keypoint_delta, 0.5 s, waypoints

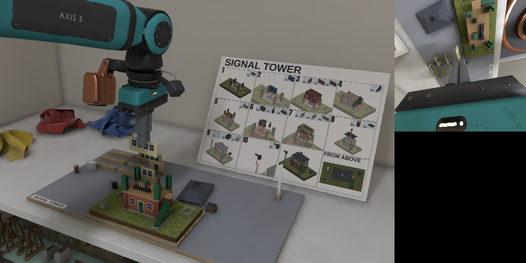R -107 308 740, -5 100 3, -44 0 -90, 2. Camera 450, 1 36 93, 100 -2 0

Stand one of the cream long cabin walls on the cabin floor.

R526502447495500495499500503
